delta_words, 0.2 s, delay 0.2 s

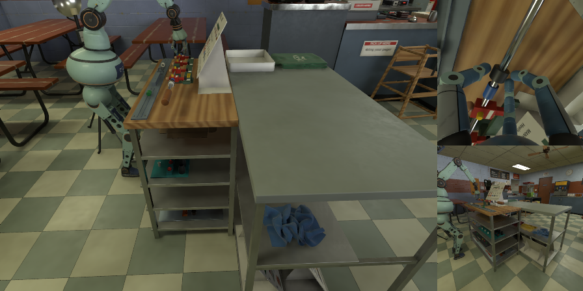R -235 416 1728, 16 98 14, 99 -16 2, 27, tips 0 -46 146, 11 3 147, -7 2 146. Base. Camera 1332, 0 56 83, 100 0 0

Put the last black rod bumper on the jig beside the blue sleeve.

R right 0 open 52t500492501i527518500m469519500
